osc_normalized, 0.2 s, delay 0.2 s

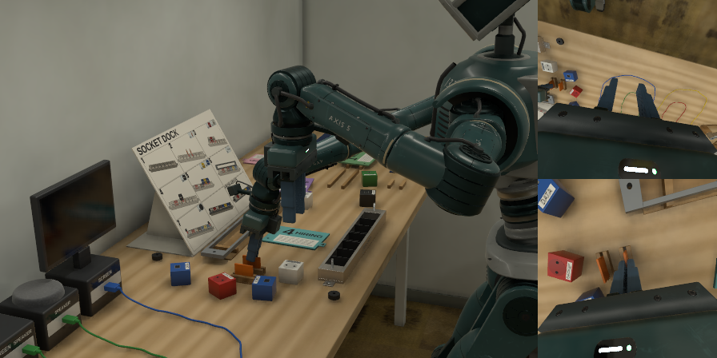R 537 136 46, 24 0 -97, -1 -100 0, 3. L 305 482 311, 0 -1 -100, -1 100 -1, 34. Base. Camera -93 1558 757, 36 -88 -32, -93 -37 -2

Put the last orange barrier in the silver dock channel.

[-0.021, -0.019, 0.144, 0.000, 0.000, 0.000, 0.99, 0.105, -0.131, -0.091, -0.002, 0.027, 0.002, 0.38, 0.000, 0.000, 0.000]
